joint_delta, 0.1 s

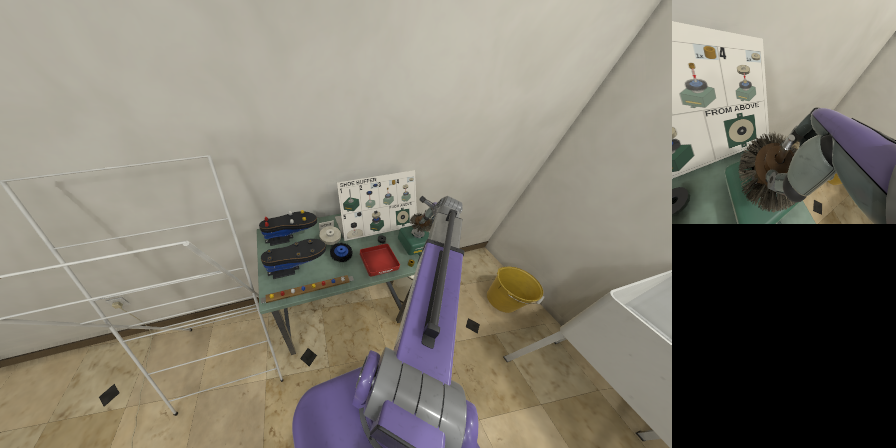R joints 46 87 129 13 -47 12, 607 -480 182, 28 19 -94, 56 -83 0, 16, tips 16 20 122, 15 68 123, 6 33 79, -8 30 71, -16 30 62. Torso joints 697. Base. Camera 33 143 881, 67 -23 -70, -33 -95 0

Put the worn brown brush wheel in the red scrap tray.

R500535500494466509485t502524493i504475493m500499496r500499496l500500497 B500500500
